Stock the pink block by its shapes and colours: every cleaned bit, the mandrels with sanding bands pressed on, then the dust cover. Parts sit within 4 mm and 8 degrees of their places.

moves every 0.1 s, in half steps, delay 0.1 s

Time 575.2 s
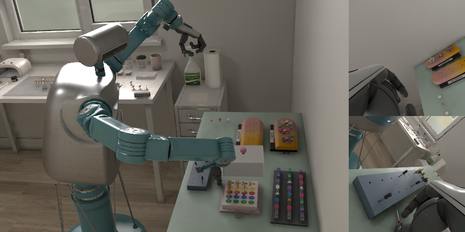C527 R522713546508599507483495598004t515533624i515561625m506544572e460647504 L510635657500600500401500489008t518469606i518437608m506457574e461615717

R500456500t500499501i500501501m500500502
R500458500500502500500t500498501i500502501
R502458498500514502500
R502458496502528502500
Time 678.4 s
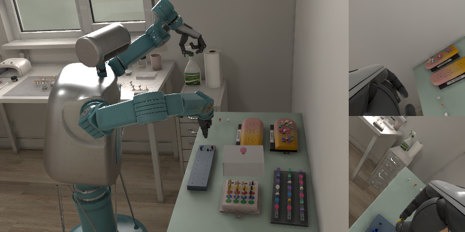C527 R518696600501600506527494596000t515536624i516555626m506544571e471628518 L510635655500600500400500491007t518469606i518437608m507457574e472627712

R544500401500536500500e460502460
R544502401500536500500
R542500401500536500500
R542500401498536500500
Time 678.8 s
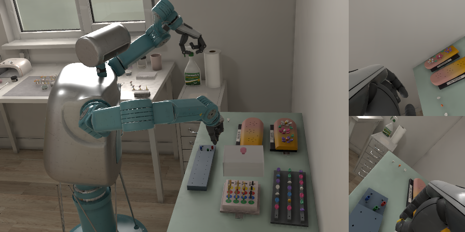C527 R527696579503600506550494586000t515536624i516555626m506544571e462629509 L510635655500600500400500491007t518469606i518437608m507457574e472627713

R542500401498536500500
R542500401498536500500
R542500401500536500500
R544500403500534500500
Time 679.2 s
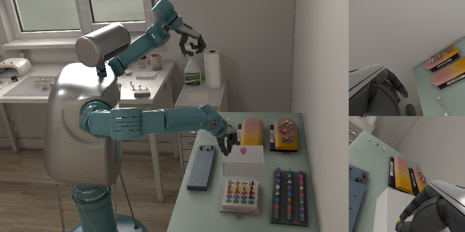C527 R535696560504600505569494572000t515536624i516555626m506544571e458631505 L510635655500600500400500491007t518469606i518437608m507457574e472627713

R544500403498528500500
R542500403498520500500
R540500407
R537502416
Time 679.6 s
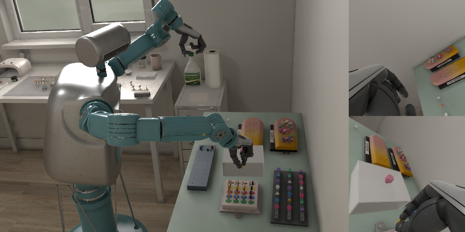C527 R544696539504600504583494556000t515536624i516555626m506544571e456635502 L510635655500600500400500491007t518469606i518437608m507457574e472627713

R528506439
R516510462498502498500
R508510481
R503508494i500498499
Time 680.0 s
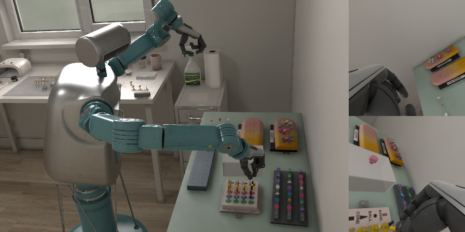C527 R550697524505600503583494555000t515537624i516553626m506544571e459639503 L510635655500600500400500491007t518469606i518437608m507457574e472627713

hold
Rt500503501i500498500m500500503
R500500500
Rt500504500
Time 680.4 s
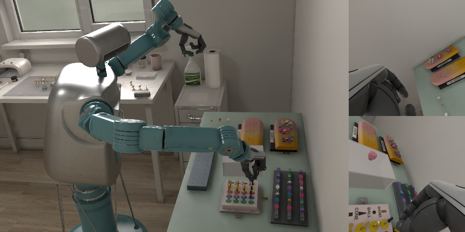C527 R550698524505600503584494555000t515538624i517552625m506544572e459639503 L510635655500600500400500491007t518469606i518437608m507457574e472627713

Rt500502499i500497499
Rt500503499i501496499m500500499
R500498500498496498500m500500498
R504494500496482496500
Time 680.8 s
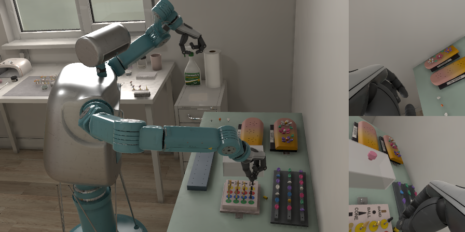C527 R550698524505600503584494555000t515539624i517551626m506544574e459639503 L510635655500600500400500491007t518469606i518437608m507457574e472627712

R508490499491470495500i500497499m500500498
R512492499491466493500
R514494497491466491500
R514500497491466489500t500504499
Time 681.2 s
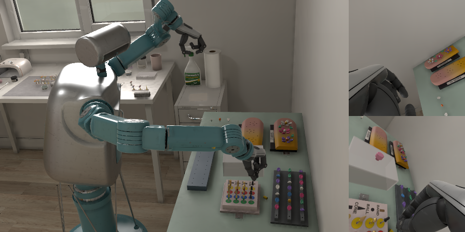C527 R552696524509600499572494569000t515539625i517550625m506544571e462641504 L510635655500600500400500491007t518469606i518437608m507457574e472627712

R514502497491464489500
R513506495493464489500
R513508495493466489500
R512508495495466488500
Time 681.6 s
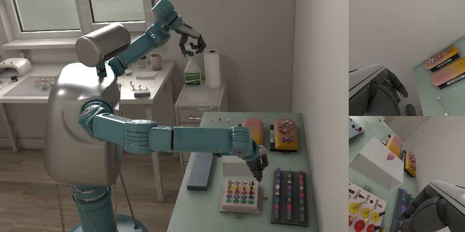C527 R555697523517598496551494586000t515539625i517550625m506544571e467643508 L510635655500600500400500491007t518469606i518437608m507457574e472627712

R510508497495468488500t500503499i500499500
R508508497497476492500
R506504497497484494500
hold
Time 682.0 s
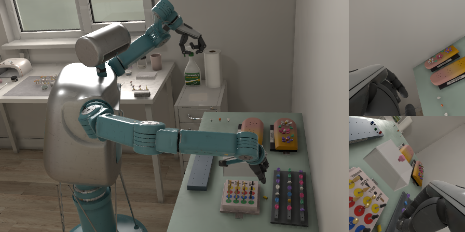C527 R558698522526597498530494595000t515539625i517551626m506544571e473647512 L510635655500600500400500491007t518469606i518437608m507457574e472627713

hold
R502510500500510504500
R504522500503520508500t500501500i500499500
R504528500503526510500t500496500i499505501m500500502
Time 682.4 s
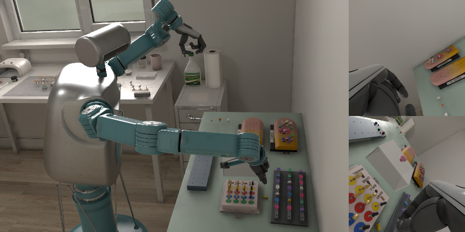C527 R558699522526597498529494595000t515540624i517552626m506544571e473648512 L510635655500600500400500491007t518469606i518437608m507457574e472627712

R504528500503528508500t500493500i498512501m500500503
R504528502505526508500t500492500i498511500
R502528500505526508500i499510500
R502530500505522508500
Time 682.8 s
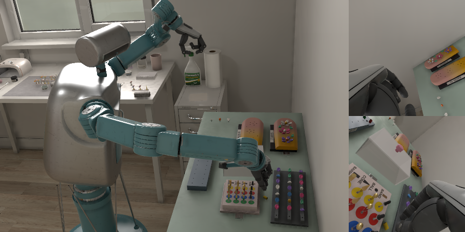C527 R559705522519598496548494588002t515534625i515559627m506544574e472648511 L510635655500600500400500491007t518469606i518437608m507457574e472627713

R502528500502518504500i500502499
R502528500500510502500
R500526500
R500518500
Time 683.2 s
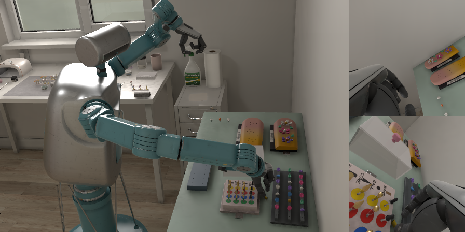C527 R559712521515599496559495581007t515531625i516562626m506544574e472650510 L510635655500600500400500491007t518469606i518437608m507457574e472627713

R500510500
hold
hold
hold
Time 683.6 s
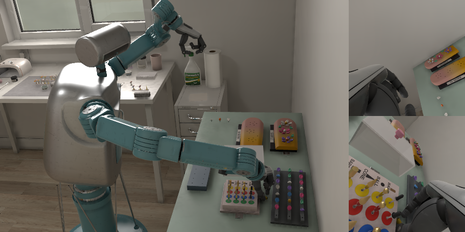C527 R559714521515599496559495581007t515531625i516562625m506544574e472651510 L510635655500600500400500491007t518469606i518437608m507457574e472627713

hold
hold
R500500502
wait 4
R500502500
R500504500
R500506500
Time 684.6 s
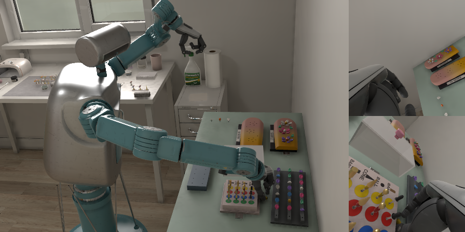C527 R559714522515599496559495581007t515531625i516562625m506544574e472651510 L510635655500600500400500491007t518469606i518437608m507457574e472627713

R500506500
R500508500
hold
R500500500
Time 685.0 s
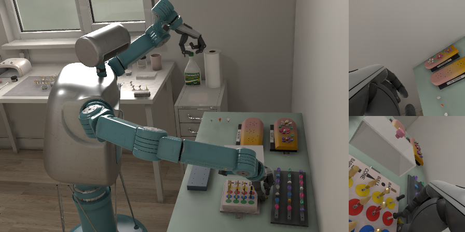C527 R559715522515599496559495581007t515531625i516562625m506544574e472652510 L510635655500600500400500491007t518469606i518437608m507457574e472627712

hold
Rt501500500
hold
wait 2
Rt500506500i500495500
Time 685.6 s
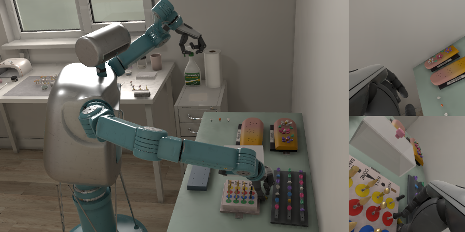C527 R559715522515599496559495581007t515531625i516562625m506544574e472651510 L510635655500600500400500491007t518469606i518437608m507457574e472627713

hold
Rt500506500i501495500
Rt500506500i501494500
Rt500505500
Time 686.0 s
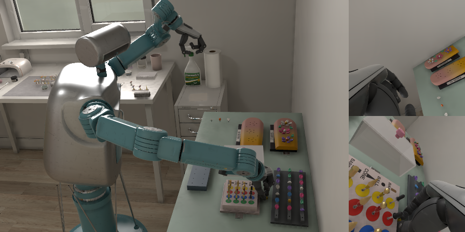C527 R559715522515599496559495581000t515537625i516557626m506544574e472651510 L510635655500600500400500491007t518469606i518437608m507457574e472627713

Rt500506500i500496500
Rt500503499i500497499m500500499
Rm500500498
Rm500500497
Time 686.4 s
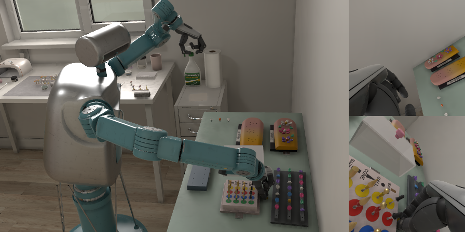C527 R559715522515599496559495581000t515539625i516555626m506544574e472651510 L510635655500600500400500491007t518469606i518437608m507457574e472627712

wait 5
R500502498
hold
R500504500
hold
R500502500
R500502500500498500500
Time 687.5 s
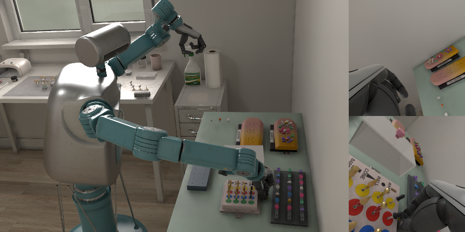C527 R559715522515599496559495581000t515539625i516555626m506544571e472651510 L510635655500600500400500491007t518469606i518437608m507457574e472627713

R500502500500490498500
R498502500497478494500
R498502502495470490500
R498502502495468490500
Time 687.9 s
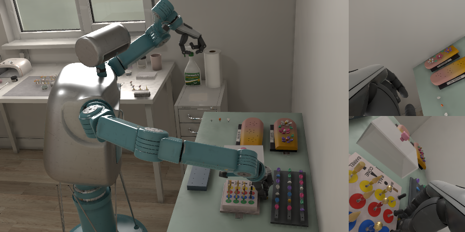C527 R559715522518598496550494586000t515539625i516555626m506544571e473653511 L510635655500600500400500491007t518469606i518437608m507457574e472627713

R498502502495470490500
R500502502495470490500
R500502502497474492500
R500502502500480496500t500502499m500500499
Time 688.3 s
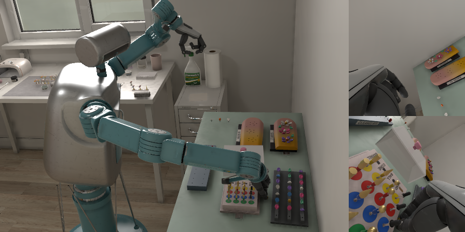C527 R559715522527596498527494596000t515539625i516554626m506544571e476656514 L510635655500600500400500491007t518469606i518437608m507457574e472627712

R500500502500488498500t500501500i500499500
Rt500499500i500501500m500500501
Rt500498500i500502500m500500501
Rt501498500i500503500
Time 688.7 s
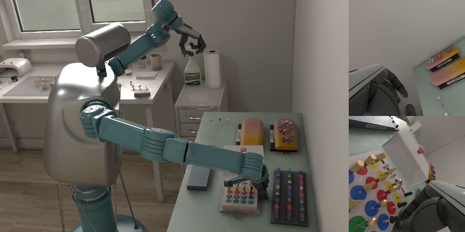C527 R559715523527596500522494597000t515538625i516555626m506544571e477656515 L510635655500600500400500491007t518469606i518437608m507457574e472627713

Rt500497500i499503500
Rt500495500i499506500
Rt500493500i499506500m500500501
Rt500495500m500500502
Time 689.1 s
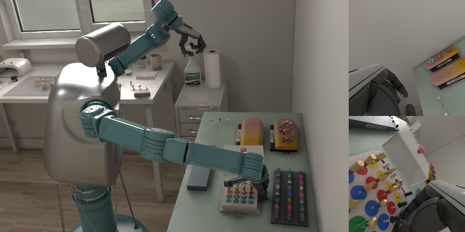C527 R559715523527596499522494597004t515533625i516560626m506544572e477656515 L510635655500600500400500491007t518469606i518437608m507457574e472627713

hold
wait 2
Rm500499501
R500496500
R500490500
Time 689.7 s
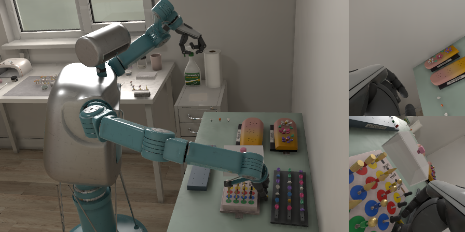C527 R559715523527596499522494597007t515531625i515562626m506544574e477656515 L510635655500600500400500491007t518469606i518437608m507457574e472627712

R500476500
R500464500
R500452500
R500444500
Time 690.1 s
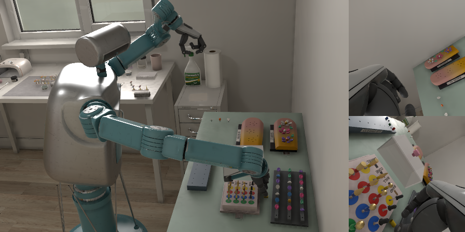C527 R559709523528596499522494597007t515531625i515562626m506543575e477653515 L510635655500600500400500491007t518469606i518437608m507457574e472627712

R500446498
R498456498e500470504
R500474500e500482504
hold
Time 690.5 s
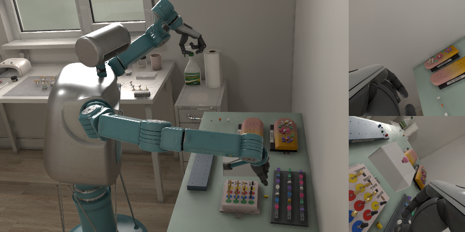C527 R559698522527596499522494597007t515531625i515562626m506543575e476648515 L510635655500600500400500491007t518469606i518437608m507457574e472627713

hold
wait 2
Rt500497501i499506501
Rt500484502i499519502
Rt500469501i499533500
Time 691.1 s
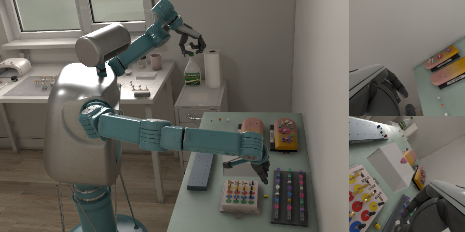C527 R559698522527596499522494597010t515529625i515565626m506543575e476647515 L510635655500600500400500491007t518469606i518437608m507457574e472627712

Rt501464498i500535497
Rt500471496i501526496
hold
Rt500493498
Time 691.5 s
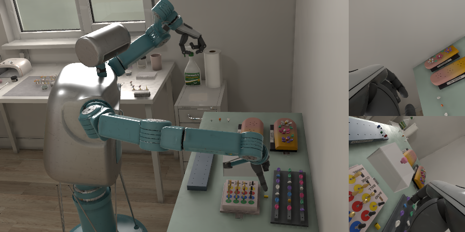C527 R559698522527596499522494597066t515492624i515604624m506543575e476647515 L510635655500600500400500491007t518469606i518437608m507457574e472627712

hold
Rt500501500i500499500
R500502500t500512502i500494502
R500506500t500515501i500489502
R500512502498502500500t500516496i500485500
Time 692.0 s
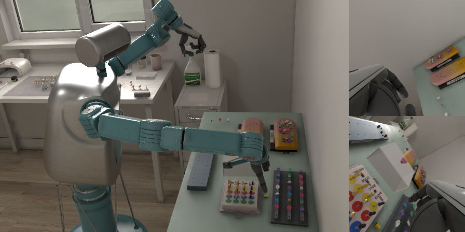C527 R559698522527596499522494597067t515491623i515604624m506543575e476647515 L510635655500600500400500491007t518469606i518437608m507457574e472627712

R502514502498504500500t500512491i500488497
R502514500498504500500t501513483i500490491
R502516500498504502500i500490484
R502516500t501511491i501489486
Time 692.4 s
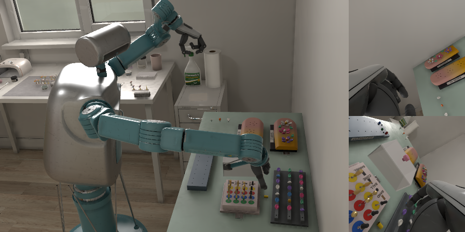C527 R559701523527596498524496597039t516511616i515587622m506543575e476648515 L510635655500600500400500491007t518469606i518437608m507457574e472627712

R502516500498504500500t501511497i501490491
R502516502498504500500t501510499i501490497
R502516500498504500500t501510499i501490499
R502516500i501495499
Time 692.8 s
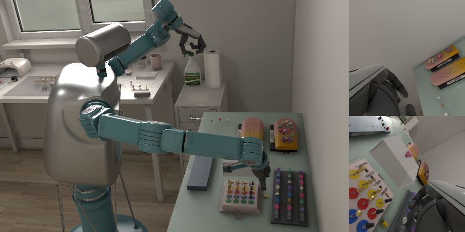C527 R560704522526596496527497596020t517524607i516573608m506543575e476649515 L510635655500600500400500491007t518469606i518437608m507457574e472627712

R502516500500504500500i501495500
R502516502t500499500i500498500
R500516500498502502500t499494500i500498500m500500498
R502516500t500497500i500498500m500501500
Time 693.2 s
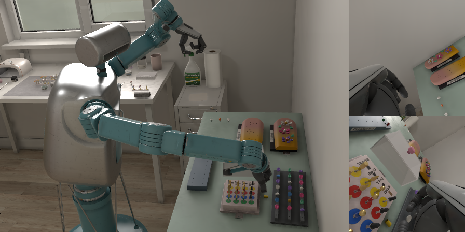C527 R560708523526596495529497596010t518530606i518566608m506543575e476650514 L510635655500600500400500491007t518469606i518437608m507457574e472627712

R502516500498500500500t500501500i500499500
R502516502t500502500m500500499
R502516502498498500500t500502500i500498500m500500501
R502514502i500499500m500499500
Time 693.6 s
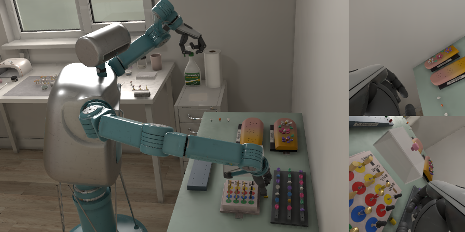C527 R560711523525597493529499596011t517528606i517565608m506544574e477652515 L510635655500600500400500491007t518469606i518437608m507457574e472627712

R502510500498500500500i500498499m500500499
Ri500499500m500501500
R500502500t500501499i500498499m500500499
Rt500502500i500499500m500500501
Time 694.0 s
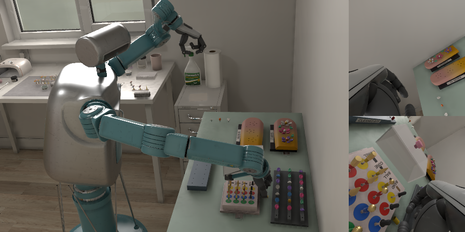C527 R561714523525597492529500596009t517529606i518563607m506543573e478653516 L510635655500600500400500491007t518469606i518437608m507457574e472627712

Rt500501500m500499500
Ri500501500m500500501
R500504498i500500501
R500512498
R500520498
R500522500i500500499
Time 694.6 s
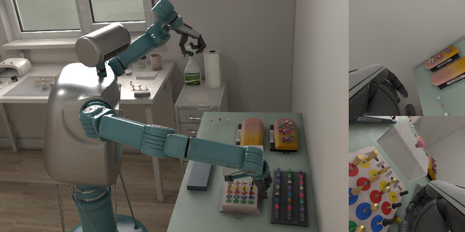C527 R561715522525597492529500596008t517530606i518564608m506543574e478653516 L510635655500600500400500491007t518469606i518437608m507457574e472627712

R500518500i500500499
R500510500
hold
hold
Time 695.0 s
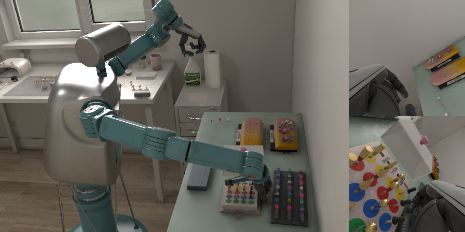C527 R561718522525597492529500596008t517530606i518563608m506543574e478655516 L510635655500600500400500491007t518469606i518437608m507457574e472627712

hold
R500502500
R500506500
R500508500
R500506500e504498504
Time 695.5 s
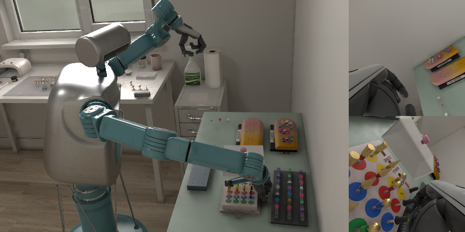C527 R561719522525597492529500596008t517530606i518563608m506543574e478656516 L510635655500600500400500491007t518469606i518437608m507457574e472627712

R500506500e507496505
R500508498i500500501e502500504
R500500500
hold
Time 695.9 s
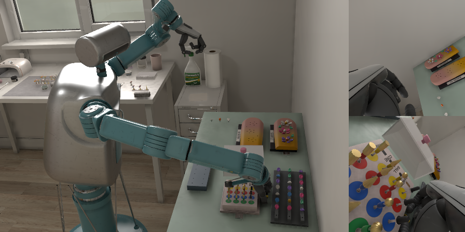C527 R561720522525596492529500596008t517530606i518563607m506543574e479655517 L510635655500600500400500491007t518469606i518437608m507457574e472627713

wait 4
Rt500501500i499499501
R500502498t500505500i500495500
hold
Ri501495500
Ri500495500
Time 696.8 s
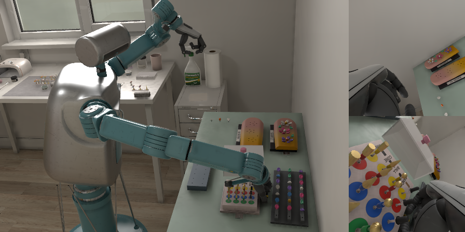C527 R561720522525597492529500596002t517534606i518559607m506543574e479655517 L510635655500600500400500491007t518469606i518437608m507457574e472627713

Rt500501500i500495500
Rt500502500i500495500
Rt500502500i500495500
Rt500499499i500499499
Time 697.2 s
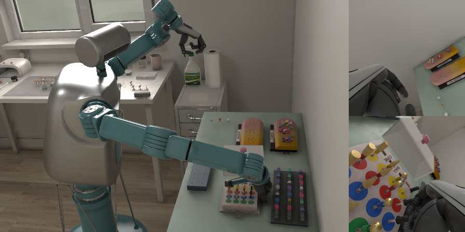C527 R561719522525597492529500596000t517536606i519555608m506543574e479655517 L510635655500600500400500491007t518469606i518437608m507457574e472627713

Rt501502498i501498498m500500498
R502500500m500500497
R500494500t501503499i501497499m500500497
R500488500i500497499m500500497
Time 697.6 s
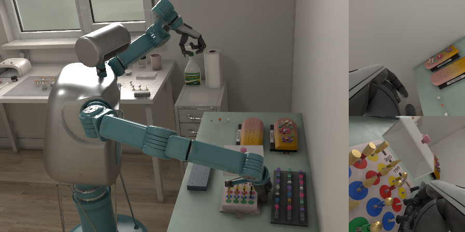C527 R561719522525597492529500596000t518535606i519555607m506543572e479655517 L510635655500600500400500491007t518469606i518437608m507457574e472627713

R500484500i500498499m500500497
R500480500t500502499i500499499m500500497
R500478500
R500484500e497502494
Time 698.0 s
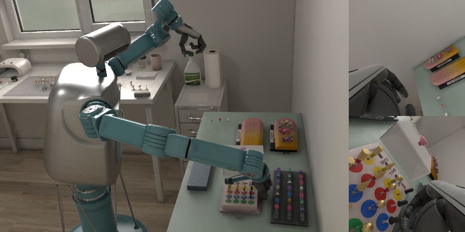C527 R561716522525597492529500596000t518535606i519554607m506543569e478653517 L510635655500600500400500491007t518469606i518437608m507457574e472627713

Ri500498500e498504496
R500500500
hold
hold
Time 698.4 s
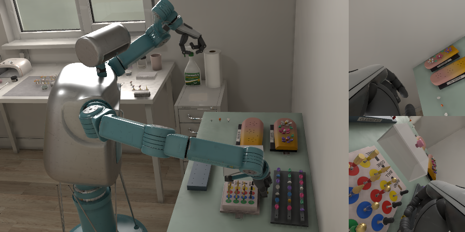C527 R561714522525597492529500596000t518536606i519554608m506543568e478653516 L510635655500600500400500491007t518469606i518437608m507457574e472627713

hold
R500492500
R500482500
R500472500
